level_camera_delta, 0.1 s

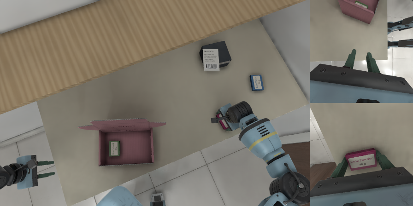R 342 1056 177, 1 100 0, -46 0 89, 80. L -412 925 -40, 46 89 8, 18 0 -98, 32. Base. Camera 1069, 1 97 24, 100 -1 0

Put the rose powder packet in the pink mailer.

R500500500500500500497
